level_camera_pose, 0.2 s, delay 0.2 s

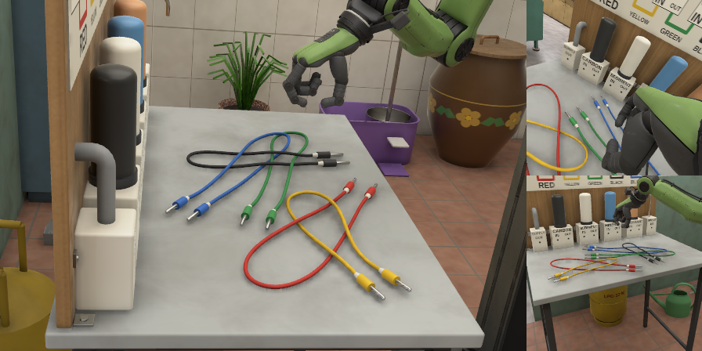R 118 381 1120, -2 99 -17, -97 -6 -23, 12, tips 17 28 106, 17 67 108, 6 43 74, -10 40 66. Base. Camera 1317, 4 41 91, 100 -9 0
R529595530498599483403494477012t500500500i500500500m500500500r500500500 B500500500

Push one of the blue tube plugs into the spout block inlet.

R530595530498599483403494477012m500500501r500500501 B549502540
